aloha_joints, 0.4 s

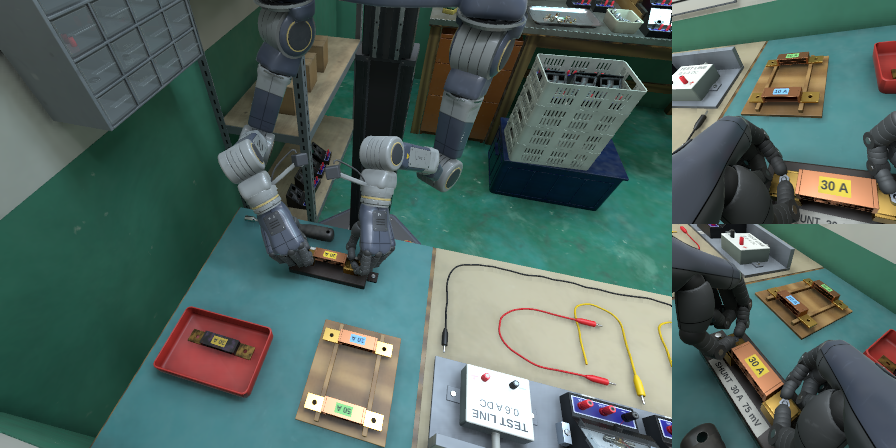R joints 38 28 -53 102 47 -81 2, 459 -60 37, -19 32 -93, 86 52 0, 0, tips 17 36 107, 19 57 108, 7 43 74, -10 40 66, -21 39 59. L joints -24 12 -10 111 -23 -88 66, 462 37 37, 19 -32 -93, -86 -51 0, 0, tips 17 -36 107, 18 -57 108, 7 -43 74, -10 -40 66, -22 -39 60. Torso joints 522. Base. Camera 847 106 633, -62 -17 -77, -25 97 0
[-0.413, 0.204, -0.175, 1.946, -0.397, -1.537, 1.152, 0.00, 0.017, -0.036, 0.107, 0.018, -0.057, 0.108, 0.007, -0.043, 0.074, -0.010, -0.040, 0.066, -0.022, -0.039, 0.060, 0.671, 0.483, -0.917, 1.773, 0.828, -1.412, 0.043, 0.00, 0.017, 0.036, 0.107, 0.019, 0.057, 0.108, 0.007, 0.043, 0.074, -0.010, 0.040, 0.066, -0.021, 0.039, 0.059, 0.522, 0.000, 0.000, 0.000]

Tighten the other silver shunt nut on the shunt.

[-0.335, 0.181, -0.139, 1.972, -0.204, -1.454, 0.887, 0.00, 0.018, -0.037, 0.105, 0.019, -0.053, 0.106, 0.007, -0.044, 0.071, -0.010, -0.040, 0.063, -0.021, -0.039, 0.057, 0.667, 0.393, -0.928, 1.870, 0.616, -1.394, 0.251, 0.00, 0.018, 0.040, 0.103, 0.020, 0.050, 0.104, 0.007, 0.043, 0.071, -0.010, 0.040, 0.063, -0.021, 0.039, 0.056, 0.522, 0.000, 0.000, 0.000]
